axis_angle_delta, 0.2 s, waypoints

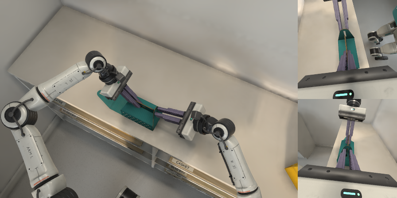R 501 172 136, -10 86 -50, 99 11 0, 14. L 490 272 110, 7 -57 -82, -99 -11 0, 4. Base. Camera 225 28 996, 32 23 -92, 57 -82 0

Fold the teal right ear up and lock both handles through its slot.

right position: 0.0 0.4 -0.2; rotation: 0.90 -0.37 -0.23 0.2
left position: -0.1 0.1 -0.4; rotation: 0.63 0.77 0.02 0.7; gripper: 0.5
base: 0.0 0.0 0.0
